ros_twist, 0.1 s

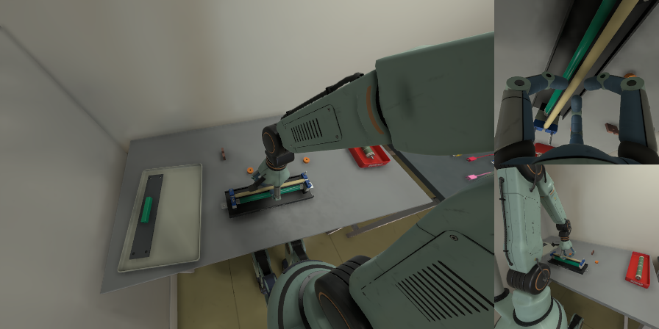R 285 52 62, 0 0 -100, 100 -2 0, 27, tips 0 -23 133, 18 10 132, -18 10 132. Base. Head -14 56. Camera 51 193 591, 54 -14 -83, -24 -97 0

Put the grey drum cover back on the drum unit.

twist: {linear: {x: 0.000, y: 0.000, z: 0.000}, angular: {x: 0.00, y: 0.00, z: 0.00}}
gripper: {position: 0.032}
thumb: {thumb_x: 0.000, thumb_y: 0.000, thumb_z: 0.000}
index: {index_x: 0.000, index_y: 0.000, index_z: 0.000}
middle: {middle_x: 0.000, middle_y: 0.000, middle_z: 0.000}
cmd_vel: {linear: {x: 0.000, y: 0.000}, angular: {z: 0.00}}
head: {pan: 0.00, tilt: 0.00}
